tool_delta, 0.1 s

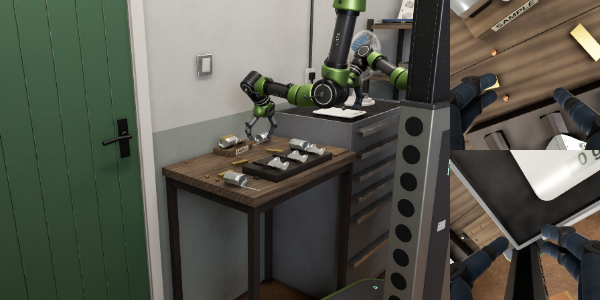R 559 370 1945, 0 100 0, 95 0 31, 39, tips 0 -29 145, 12 28 146, -12 28 146. L 136 451 1764, -15 98 15, 95 11 29, 68, tips 0 43 145, 12 -42 147, -12 -42 147. Base. Camera 558, -1 28 96, 100 2 0

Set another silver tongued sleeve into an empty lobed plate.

R500500500500500500499t500500500i500499500m500499500 L512456509514513536501t500500500i500500500m500500500 B500500500
